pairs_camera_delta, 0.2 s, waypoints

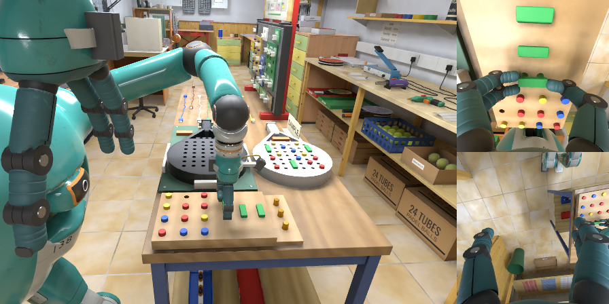R -128 20 256, -4 90 44, 4 -44 90, 126, tips 0 -75 146, 12 74 147, -12 74 147. L -6 131 674, -5 89 45, 7 45 -89, 38, tips 0 28 129, 12 -27 130, -12 -27 130. Base. Camera 445, 4 -90 -44

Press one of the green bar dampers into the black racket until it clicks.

L: position x=+1 y=-22 z=-5 rotation rx=+0.1 ry=+0.0 rz=+0.1 grip=-15 thumb thumb_x=+0 thumb_y=-7 thumb_z=-2 index index_x=+0 index_y=+5 index_z=-1 middle middle_x=+0 middle_y=+6 middle_z=-2
